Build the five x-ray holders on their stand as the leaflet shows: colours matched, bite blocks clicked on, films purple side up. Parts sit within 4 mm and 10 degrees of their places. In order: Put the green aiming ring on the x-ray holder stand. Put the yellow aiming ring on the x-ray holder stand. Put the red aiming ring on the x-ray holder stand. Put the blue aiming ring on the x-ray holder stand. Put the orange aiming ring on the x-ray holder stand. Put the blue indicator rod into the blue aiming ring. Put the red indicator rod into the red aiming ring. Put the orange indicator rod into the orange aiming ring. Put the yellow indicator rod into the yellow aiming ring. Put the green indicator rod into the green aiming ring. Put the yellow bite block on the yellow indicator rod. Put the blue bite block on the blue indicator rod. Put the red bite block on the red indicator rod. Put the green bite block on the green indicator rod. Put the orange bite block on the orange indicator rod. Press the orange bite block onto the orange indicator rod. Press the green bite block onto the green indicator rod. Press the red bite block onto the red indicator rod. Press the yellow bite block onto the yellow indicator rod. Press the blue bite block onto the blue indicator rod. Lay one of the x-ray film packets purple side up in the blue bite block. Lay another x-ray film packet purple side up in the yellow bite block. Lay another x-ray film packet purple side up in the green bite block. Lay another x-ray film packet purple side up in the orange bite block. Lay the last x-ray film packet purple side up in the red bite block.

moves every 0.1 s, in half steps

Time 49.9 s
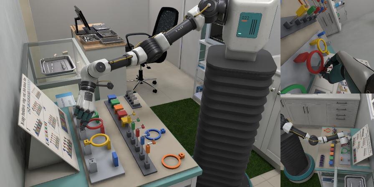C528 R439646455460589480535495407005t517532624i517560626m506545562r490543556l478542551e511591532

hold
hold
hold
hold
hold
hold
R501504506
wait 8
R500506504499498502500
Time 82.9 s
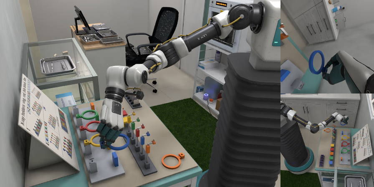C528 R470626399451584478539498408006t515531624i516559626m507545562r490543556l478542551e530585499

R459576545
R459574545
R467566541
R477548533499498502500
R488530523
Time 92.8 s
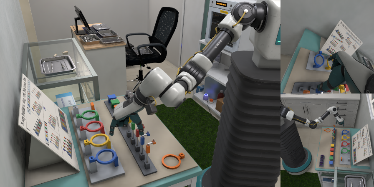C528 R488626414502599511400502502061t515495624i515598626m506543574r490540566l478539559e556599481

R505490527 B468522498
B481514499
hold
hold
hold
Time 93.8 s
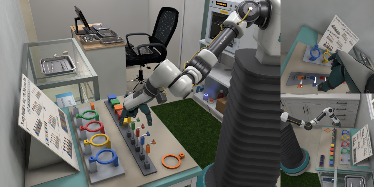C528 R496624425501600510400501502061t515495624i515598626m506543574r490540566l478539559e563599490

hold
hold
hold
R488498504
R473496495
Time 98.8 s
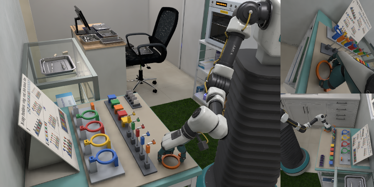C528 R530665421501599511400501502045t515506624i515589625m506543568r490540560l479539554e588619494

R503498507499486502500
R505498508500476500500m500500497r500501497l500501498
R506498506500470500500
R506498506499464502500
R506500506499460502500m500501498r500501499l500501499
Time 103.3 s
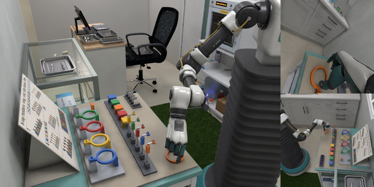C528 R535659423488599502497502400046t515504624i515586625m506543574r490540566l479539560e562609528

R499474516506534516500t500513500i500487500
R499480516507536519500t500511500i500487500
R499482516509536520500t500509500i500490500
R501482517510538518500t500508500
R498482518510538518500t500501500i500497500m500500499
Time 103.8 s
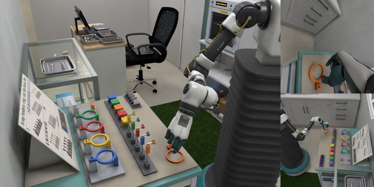C528 R535653427476596515464506407020t515522624i515570625m506543574r490540566l479539560e571616525

R500486519510536518500t501505499i501491499m500500497r500501498l500500498
R499488521509536520500t500501500i500498500m500501500r500500501l500499500
R499492521509536520500t501506499i501495499m500501500r500500499l500500499
R498496522509538520500t500501500i500504500m500500502r500500501l500500501
R498504522510536518500
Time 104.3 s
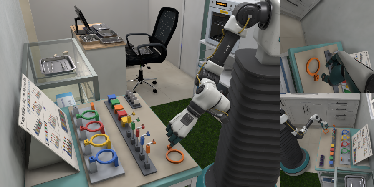C528 R534651432469590531437504423015t515526624i516567625m506544574r490540565l479539559e583623517

R499512521510536518500i499504501
R499516516508536517500
R499518513508534517500
R499516509508528514500
R500512507505520510500
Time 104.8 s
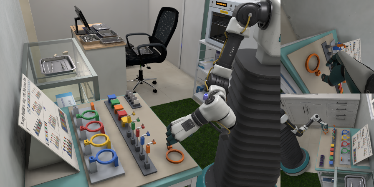C528 R533654435468583545418500443017t515525624i515570626m506544574r490540566l478539560e592625508

R501508506503512507500
R501502506501506506500
R501500506501502503500
hold
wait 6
R501500506
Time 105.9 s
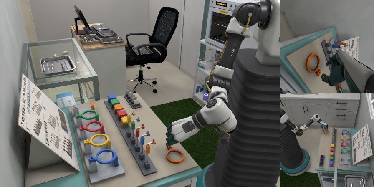C528 R533655435468582548416498446017t515525624i515570626m506544574r490540566l478539560e594625506

hold
hold
R501500503
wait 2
R505498508500506500500
R507498511500510500500
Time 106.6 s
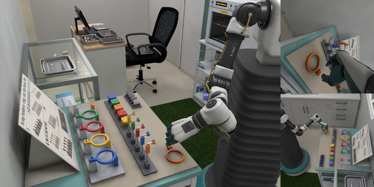C528 R533655436469582548415498448017t515525624i515570626m506544574r490540566l478539560e593625505

R508498517499518502500
R508500521501524503500
R509500523501526503500
R509498523502524501500
R509498520502520501500
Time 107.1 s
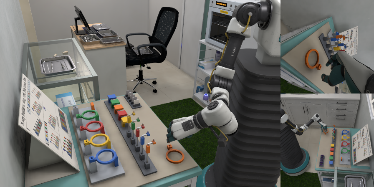C528 R535655440477581554407497464017t515525624i515570626m506544574r490540566l478539560e594624503

R506498516502514501500
R505500510500508500500
hold
hold
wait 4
R494508501
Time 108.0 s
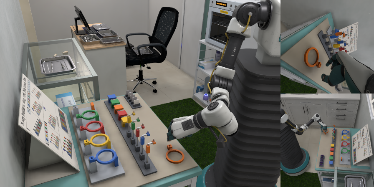C528 R536655441480581555405497469017t515525624i515570626m506544574r490540566l478539560e594624502

R489520498
R485530498502500501500
R485534498
R487532499
R493526500
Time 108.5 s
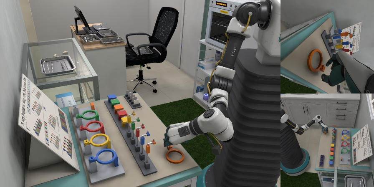C528 R532661440480580556405498469017t515525624i515570626m506544574r490540566l478539560e594623500

R498514503
hold
hold
Rt500504501i500494500
hold
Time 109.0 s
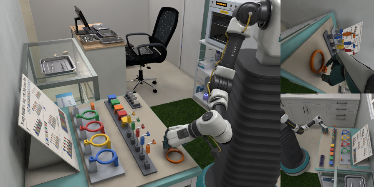C528 R531664440480581556405497469014t515527625i515567626m506544574r490540566l478539560e594623500

Rt499505500i500494500
Rt500506500i501493500
Rt500506500i501493500
Rt500505500
Rt501505498i501493498m500500499
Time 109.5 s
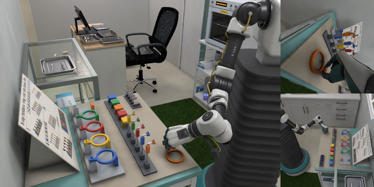C528 R531664440480581556405497469006t515532625i516561627m506544574r490540566l478539560e594623500

R502500504t501510496i502488495m500500497r500500497l500500498
Rt501515495i502484494l501500497
Ri502486495m500500497r500500497
Rt501515495m500500497r500500497l501501497
Rm500500497r500500497
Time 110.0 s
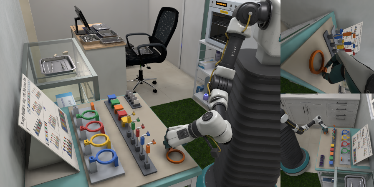C528 R531664440480581556405497469005t515532624i516559626m507544570r490540562l479540556e594623500

R502496504m500500497r500500497l500500498
R506488506m500500497r500500497l500500498
R509476508
R514464509m500500497r500501498l500501498
R515456510
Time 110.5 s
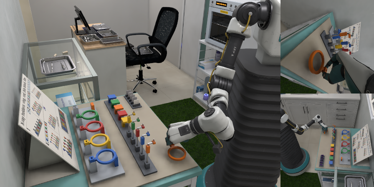C528 R533660440480581555405497469005t515532624i516560626m507544566r490540558l479540553e594624501

R514460509m500500497r500501498l500501498
R509470508
R506482506
Rm500501499r499502499
hold
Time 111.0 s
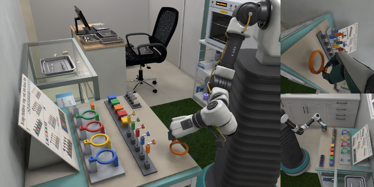C528 R534654441480581556405497469005t515532624i516560626m507545563r490543556l478541551e594624502

hold
R500494500500494500500
R496488495500486500500
R492480490498476499500
R488474485498466499500
R487468483498460499500
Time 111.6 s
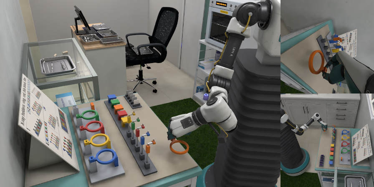C528 R533651439474581553409498458006t515532624i516560626m507545563r490543556l478541551e592624504

R488468481498458499500
R488466481498458499500
R488466481498458499500
R488464481498458499500
R488464481498458499500
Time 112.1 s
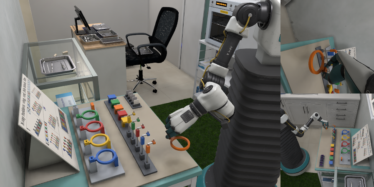C528 R529643432457582538432498426005t515532624i516560626m507545563r490543556l478541551e586623510

R487464483498458499500
R486464481498458499500
R485466483498458499500
R483466482497456501500
R482466484497456501500
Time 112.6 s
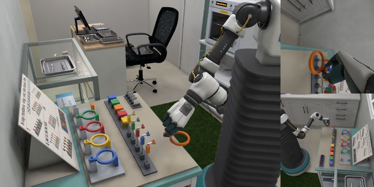C528 R525634425446582520463498407005t515532624i516560626m507545563r490543556l478541551e574618517

R481466485498458499500
R477466488498460499500
R474466488498460499500
R470468491498458499500
R469468490498458499500
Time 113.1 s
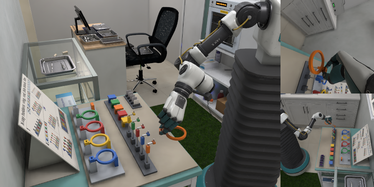C528 R520627419443582500498498400005t515532624i516560626m507545563r490543556l478541551e557603525

R466470490498458499500
R465470492498460499500
R464472494498458499500t502514496
R465474495498460499500
R465474495498460499500
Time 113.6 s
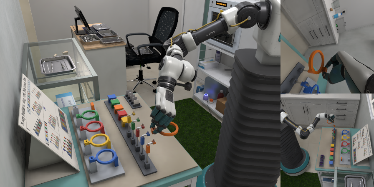C528 R512621413448583480534498406006t515532624i516560626m507545563r490543556l478541551e544585528

R467476496497464501500
R475480498496470500500
R483488504498480499500
R492492509498490499500
hold
